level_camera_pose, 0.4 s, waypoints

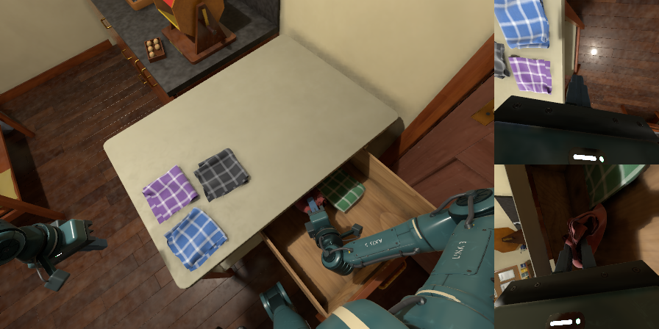R 142 747 209, -12 53 84, 34 81 -47, 16. L -405 548 67, 14 99 9, -87 17 -46, 0. Base. Camera 1505, -8 90 43, 100 9 0
R536687302488553584534581453016 L399637267514599509413517454000 B500500500

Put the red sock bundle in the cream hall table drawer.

R532693300488555583535580452015
